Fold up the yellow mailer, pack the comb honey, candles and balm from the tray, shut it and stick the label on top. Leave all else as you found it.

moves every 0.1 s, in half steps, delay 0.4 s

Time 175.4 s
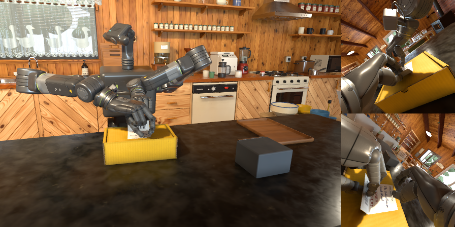C515 R480563425541590489587457476022t516529624i524566626m506566625r490540566l479539560e370529469 L472563447514579440482562577000t514462624i523448625m505447625r490457556l478458551e532509514

Rt498492501 Lt501509500m501495501l501502505
Rt498492501 Lm501498500r500500504l500500503
Rt498491501 Lr500500502l500500503
Lr500500502
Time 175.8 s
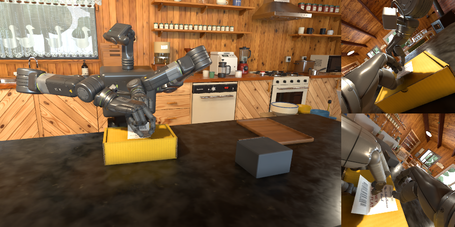C515 R480563425541590489587457476023t515528624i524566626m506566625r490540566l479539560e370529469 L472563447514579440482562577021t515472624i523437625m505436625r490459559l478459554e532510514

Lt500504501i501499500
Rt498491501 L496496514503502501500r500500501l500500501
L493494525510500501500t500502501
L492494534514500504500e501484511
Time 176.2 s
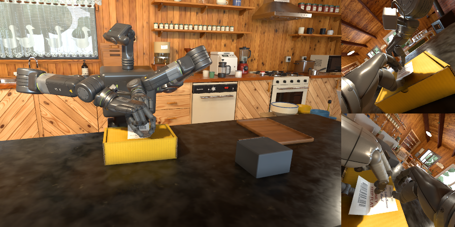C515 R480563425541590489587457476024t515528624i524566626m506566625r490540566l479539560e370529469 L472563447514579440482562577027t515476623i523434625m506433625r490460564l478461558e532509514

Rt498490501 L491492542515500503500t500499500
L491492549513506502500t500495500
R499510503t498490502 L489490559507514501500
L491498565501524502500
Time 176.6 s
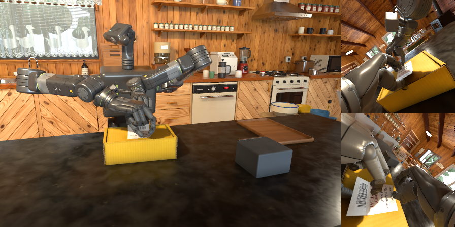C515 R480563425541590489587457476024t515528624i524566626m506566625r490540566l479539560e370530469 L471563450513581443482559579030t515478624i524433625m506433625r490460566l478461559e532509514

L490508568498532501500e537502525
Rt499489502 L494532554496532500500e538516515
L498562533493532499500e534542499
L502572503491526500500e534560488
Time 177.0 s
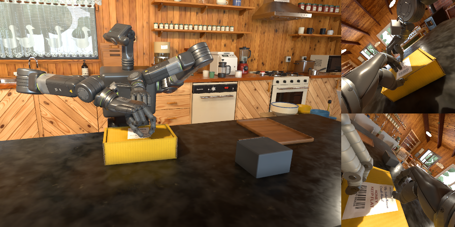C515 R480563425541590489587457476024t515528624i524566626m506566625r490540566l479539560e370530469 L469562460509585448486553584026t515474624i524433625m506433625r490460566l478461559e534506517

L507558480494522501500e529552495
Rt499488501 L509532475496514500500
L506512483
hold
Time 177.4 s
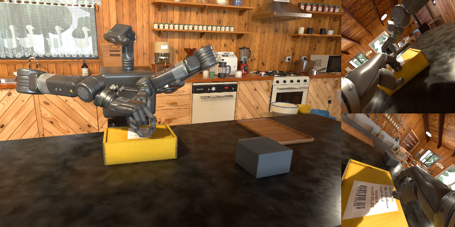C515 R480563425541590489587457476024t515528625i524566626m506566625r490540566l479539560e370530469 L467571468496582443506557582025t515473624i524433625m506433625r490460566l478461559e542512519

hold
R493512520 Lm500499501
R489512541
R486512556e472472516
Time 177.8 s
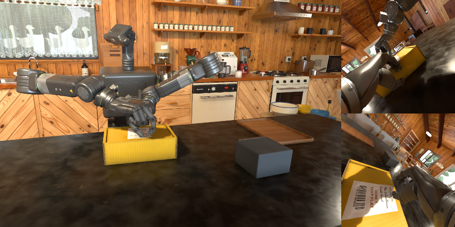C515 R481563425541590489587457476024t515527624i524566626m506566625r490540566l479539560e370530469 L468575464493581442511559580025t515473624i524433625m506434625r490460566l478461559e545516519

R486512561t503487502e471466518 Lm500498501
R486512561t504487502
R486512561t505488502 Lm500497501
R484512562
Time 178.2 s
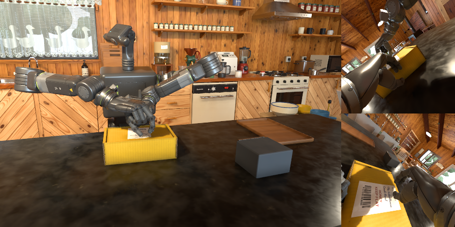C515 R479563429541590488587457476023t512528624i524566626m506566625r490540566l479539560e368529469 L468575464493581442511559580025t515474624i524433625m506435625r490460566l478461559e545516519

R486512561t506488502
R485512559e489452525
R487512555t506488501e492456523 Lm499497501
R492512539e496474514
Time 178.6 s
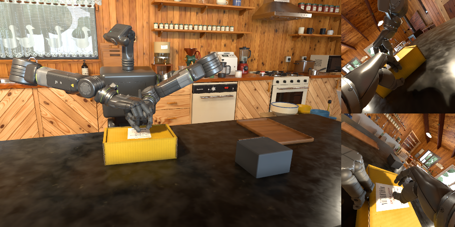C515 R477564439541590488587457476025t512527624i524566626m506566625r490540566l479539560e363522473 L468575464493581442511559580025t515474624i524433625m506435625r490460566l478461559e545516519

Rt505489501e497494504 Lm500496501
hold
Rt503490502
hold
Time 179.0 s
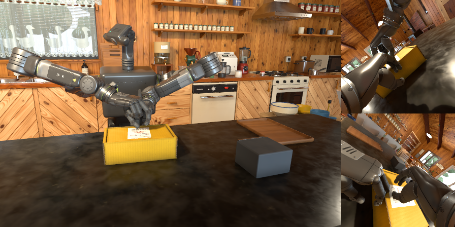C515 R475564449541590488587457477026t515526624i524566626m506566625r490540566l479539560e360513478 L468575464493581442511559580025t515474624i524433625m506434625r490460566l478461559e545516519

R492492502t503483501i500507500m500507500 L514488508503500501500t500506500i500494500m500489501
R478464501t503475500i500513500m500513500 L536470523506502499500t500511500i500489500m500482501
R453442501t502469498i500517500m500516500 L564452528512504498500t500515500i500485500m499475500e567460591
R428436506t498486498i500513500m500513500 L584444524519506496500t500513500i500487500m499477498e577454622
R409446510t496503500m500507500 L594442512523506496500m500489499e573458634
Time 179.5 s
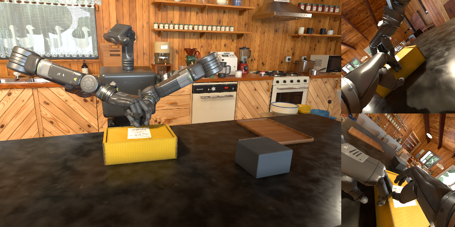C515 R474564450541590489587457477026t516526624i524566626m506566625r490540566l479539560e360512478 L468575464493581442511559580025t515474624i524433625m506434625r490460566l478461559e545516519

R399454508t496510501 L597444505523506496500m500503500e559462634
R400458506 L597446501523506496500m501508501e547480620
R400460506 L599450497521506497500m500507500e545510601
R409462505 L600452494520506498500e546538577
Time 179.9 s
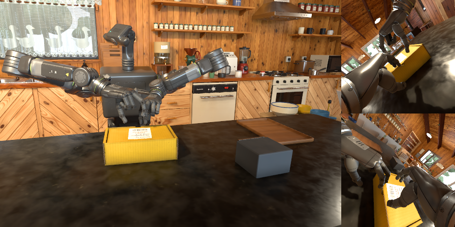C515 R467556450541591489587458476071t519497624i524584626m506583625r490540566l479539560e351516482 L478569468493585448513552584060t515488625i524418625m506408625r490460566l478461559e556510533

R421466506 L604458494519506496500e539544561
R445476504 L598464495516506496500
R471488502 L586470498514506497500
R492494502 L561478498510504497500
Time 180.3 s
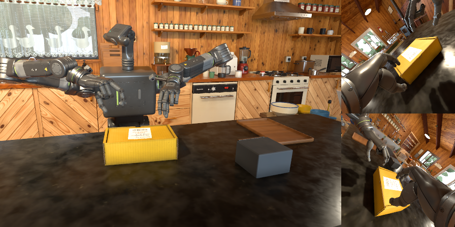C515 R445547452541590489587457476064t515507625i524586626m506586625r490540566l479539560e332525493 L500558469493593463518537591063t515492625i524415625m506413625r490460566l478461559e569509561

L530488499
hold
hold
hold
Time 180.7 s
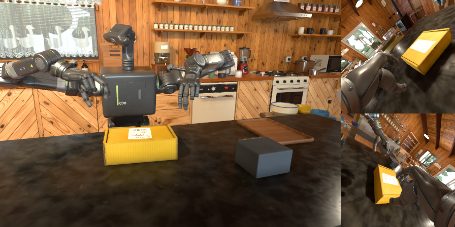C515 R435543452541591489587457476064t515507625i524586626m506586625r490540566l479539560e328528497 L518551468493596473522528594063t515492625i524414625m506414625r490460566l478461559e573514568

hold
hold
L501500502
L501502502
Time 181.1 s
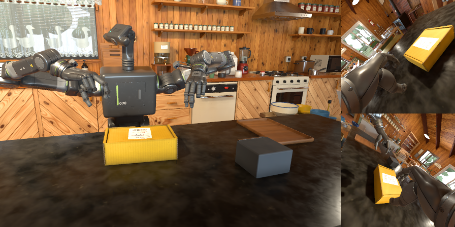C515 R435543452541591489587458476064t515507625i524586626m506586625r490540566l479539560e328528497 L520551467494596474522526594063t515492625i524414625m506414625r490460566l478461559e573514568

hold
hold
hold
hold
hold
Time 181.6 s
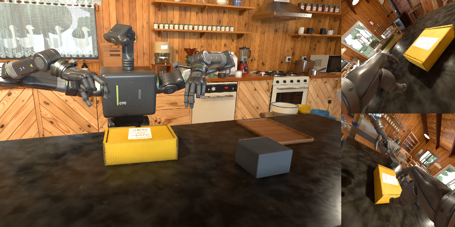C515 R435543452541591489587458476064t515507625i524586626m506586625r490540566l479539560e328528497 L520551467494597474523526594063t515492625i524414625m506414625r490460566l478461559e573514568

hold
hold
hold
hold
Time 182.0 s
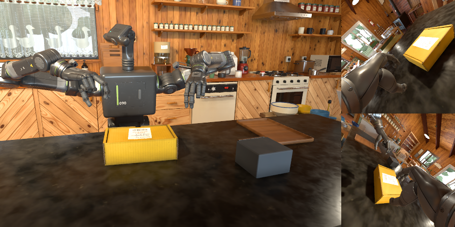C515 R435543452541591489587458476064t515507625i524586626m506586625r490540566l479539560e328528497 L520551468494597474523526594063t515492625i524414625m506414625r490460566l478461559e573514568

hold
hold
hold
hold
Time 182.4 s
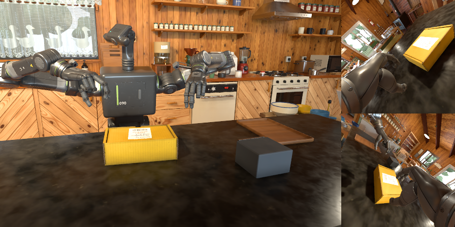C515 R435543452541591489587458476064t515507625i524586626m506586625r490540566l479539560e328528497 L520551468494596474523526594063t515492625i524414625m506414625r490460566l478461559e573514568

done
